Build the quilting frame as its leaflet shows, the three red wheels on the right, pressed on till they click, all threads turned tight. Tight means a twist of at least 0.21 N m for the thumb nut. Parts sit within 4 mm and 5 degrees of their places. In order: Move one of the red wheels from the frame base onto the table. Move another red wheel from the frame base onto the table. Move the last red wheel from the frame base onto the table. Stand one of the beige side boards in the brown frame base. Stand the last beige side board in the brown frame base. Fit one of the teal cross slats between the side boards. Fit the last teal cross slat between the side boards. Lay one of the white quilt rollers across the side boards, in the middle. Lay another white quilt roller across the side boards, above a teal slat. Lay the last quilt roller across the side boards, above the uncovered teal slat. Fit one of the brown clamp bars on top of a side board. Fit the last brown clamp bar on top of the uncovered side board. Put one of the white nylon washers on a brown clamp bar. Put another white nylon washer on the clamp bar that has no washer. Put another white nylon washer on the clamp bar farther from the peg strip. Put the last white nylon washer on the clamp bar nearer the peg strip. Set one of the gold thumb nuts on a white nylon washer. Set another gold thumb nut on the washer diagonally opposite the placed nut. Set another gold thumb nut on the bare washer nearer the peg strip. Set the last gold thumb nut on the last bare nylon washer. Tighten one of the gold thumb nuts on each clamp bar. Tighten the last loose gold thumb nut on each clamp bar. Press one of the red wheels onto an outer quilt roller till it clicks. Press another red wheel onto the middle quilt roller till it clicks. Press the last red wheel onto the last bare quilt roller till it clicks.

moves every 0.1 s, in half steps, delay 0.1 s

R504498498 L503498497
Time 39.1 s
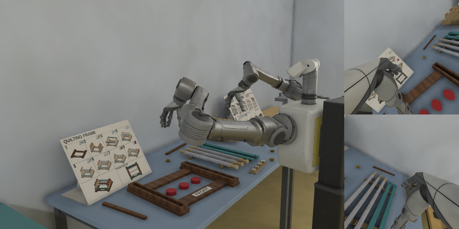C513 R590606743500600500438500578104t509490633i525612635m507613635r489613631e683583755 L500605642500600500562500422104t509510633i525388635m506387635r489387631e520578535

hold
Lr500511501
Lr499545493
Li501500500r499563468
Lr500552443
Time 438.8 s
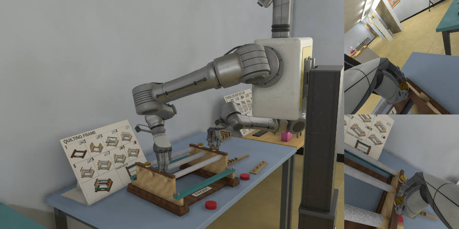C513 R551640667500600500446500584021t515531634i526567635m507568635r489546560e651607660 L484640600500600500461500592021t515469634i526432636m507432636r489453560e477553548

R503500497500488500500i499501500 L504498498500488500500t500501500i500500499m500499500
R503498497500466500500t500499500i500501500m500501500e525466544 L501498497500466500500t500501500i500499500
R502498499500442500500t499496500i500505500m500505500 L501500497500438500500t499504500i500496500m500496500
R502498499500418500500 L501500497500414500500e490508461
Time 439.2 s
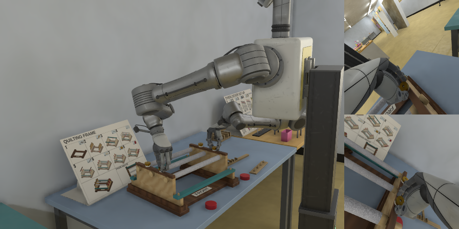C513 R551640667500600500432500574024t515530634i526570636m507570635r489546560e654604664 L484640600500600500446500584024t515470634i527430635m507431636r489453560e477554546

R502498499498402501500 L501498497500398500500m500496500r500501503
R501496497496396502500r500498505e518364622 L500498496502392499500t500500499i499499500m500497499r500501505
R501496497496396502500t500501500r500497507 L500498496502392499500t500499500r500501506
R501496497496396502500r500497507 L500498496502392499500r500501506e489510405
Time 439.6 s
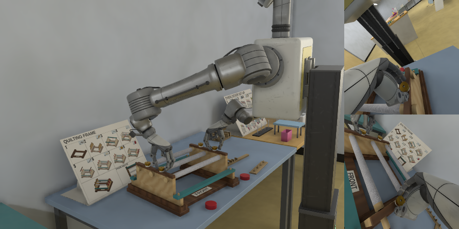C513 R551641667501600501401501513032t515526634i526574635m507575635r489545563e660583686 L484640600499600499404499527031t515473634i526426635m507426635r489454564e475556535

R499494498496398502500r500499506 L500498496504394498500r500501505
R501494502496404502500 L498498496504400498500r500502504
R502494504496410502500 L500498496504404498500e501500409
R502494506498414501500 L500498496502408499500
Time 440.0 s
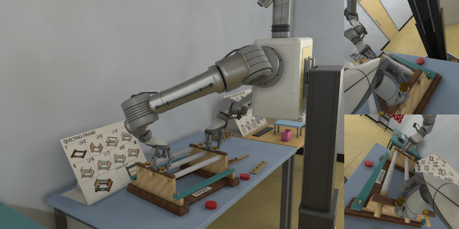C513 R552641666500600501417501445031t515527634i526574635m507575635r489543570e648554706 L484640600499600499411499454031t515473634i526426635m507425635r489456570e473558515

R501494502499418498500r500500501 L502500495503412501500r500500501
R499494498499414498500 L505500496503410501500e531544418
R498492494497406497500 L506498498504404500500e554584417
R500492494497400497500 L506498498504398500500
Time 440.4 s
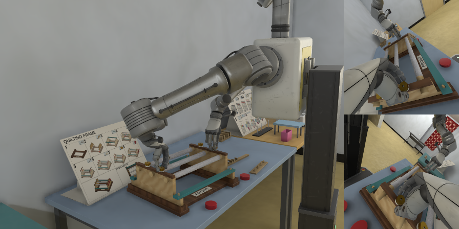C513 R552641668499600501464501407031t515527634i526574635m507575635r489543571e627538714 L484640600500600498457498410031t515473634i526426635m507425635r489456571e476560499

R500494494498396496500 L506498498503394503500
R498496496499396498500 L504498498503390503500
R498498496501396497500 L502500499502390504500
R499498498501404497500 L502500499502400504500
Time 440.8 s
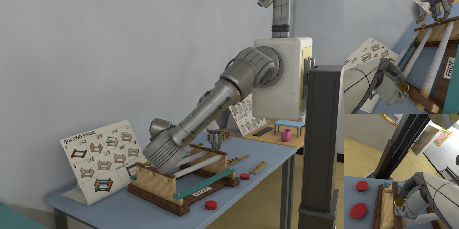C513 R552640667498600500535500406031t515527634i526574635m507575635r489543571e611542713 L484640600502600499532499405031t515473634i526426635m507425635r489456571e493583488

R499498498501422497500 L504498498500420504500
R499498498501448497500 L504498498500446504500
L504498498499476503500
hold
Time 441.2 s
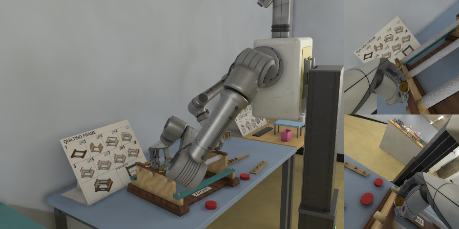C513 R551640667500600499575500434031t515527634i526574635m507575635r489543571e599545710 L484640600501600501574500432031t515473634i526426635m507425635r489456571e509601494

L502498499
hold
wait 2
R504498498 L502500499
hold
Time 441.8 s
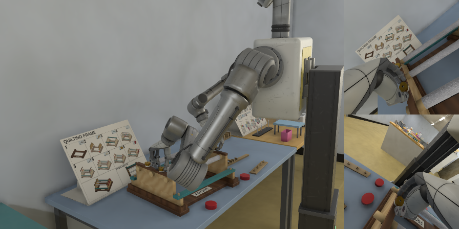C513 R551640667500600500575500434031t515527634i526574635m507575635r489543571e598545710 L484640600500600500574500432031t515473634i526426635m507425635r489456571e510602495

L501500497
R501498497500498500500
hold
Rt500503500i500498500m500498500 Lt500498500i500502500m500501500
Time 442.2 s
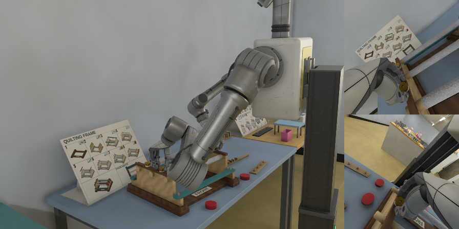C513 R552640667500600500576500435031t515527634i526574635m507575635r489543571e598545710 L484640600500600500574500432031t515473634i526426635m507425635r489456571e510602495

Rt501506500i500495500m500495500 Lt501495500i500505500m500505500
Ri500495500m500495500 Li500505500
R501498497500502500500t500500499i500494500m500495500 Lt500499500i500505500m500505500
Ri500494500m500495500 Lt500501500i500505500m500505500
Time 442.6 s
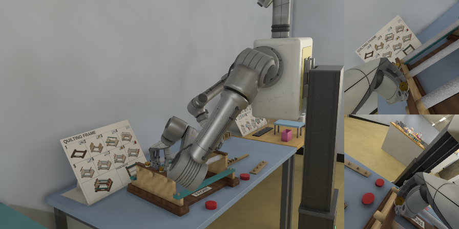C513 R551640667500600500576500434023t515530635i526569636m507570635r489543571e598545710 L484640600500600500574500432024t515470634i526431635m507430635r489456571e510602495

Ri500494500m500495500 Li500505500m500505500
Rt500502500i499499500m500499500 L502500499500502500500t501492498i499503499m499502499r500500499
R500498500500502500500t501515497i498494498m500495498r500500498 Lt502479494i498508497m499507496r500500497
Rt503527492i497489495m499490495r500500497 L503500497500502500500t504468489i498513495m499512494
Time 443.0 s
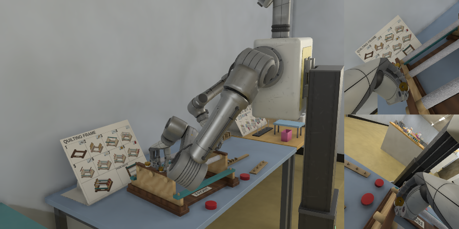C513 R552640667500600500575500434022t515528634i526566636m507567636r489543571e598545710 L484640600500600500573500432021t515470634i525433636m507432635r489456571e510602495

R499498498500502500500t504533487i497484493m499485492r500500497 L501498497501502502500t503468488i498515495m499513494r500500497
R501498497503506501500t503531488r500500497 L501498497501506502500t503468488i498516494m499515494r500500497
R501498497503524501500t503531488i498483494m500484493r500500497e510492504 L499498498500524500500t503469487r500500497
R501498497500546500500t503531488r500500497 L499498498500546500500t503469487r500500497
